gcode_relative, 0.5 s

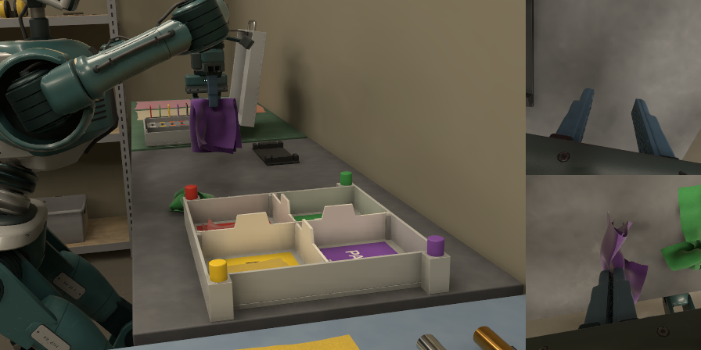R 382 72 202, 0 2 -100, 1 -100 -2, 3. L 392 339 120, -1 0 -100, -100 -1 1, 44. Base. Camera 232 -1376 401, 17 95 -25, 98 -19 -4

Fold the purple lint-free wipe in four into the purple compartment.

T1 G91 G1 X1.0 Y-2.6 Z10.6 A0.0 B0.0 C0.0 S4.1
